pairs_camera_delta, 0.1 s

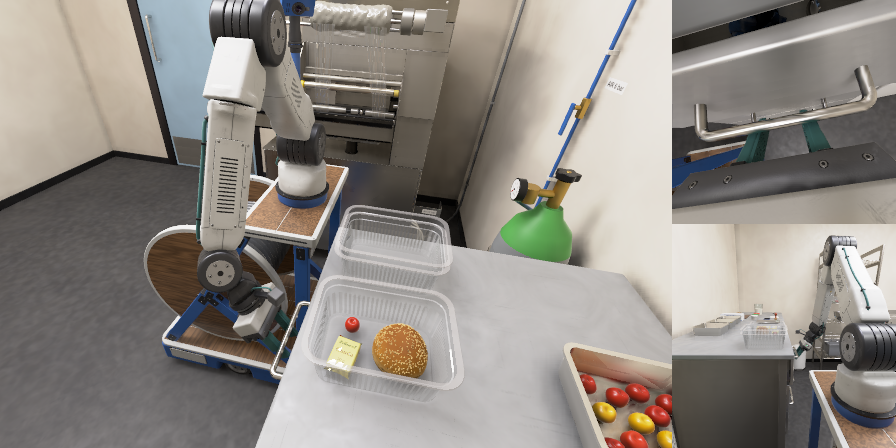R -104 252 680, 51 77 37, -21 54 -82, 44. Camera 655, 5 -83 -56

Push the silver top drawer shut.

position x=+15 y=+1 z=-3 rotation rx=+0.4 ry=+0.1 rz=-0.3
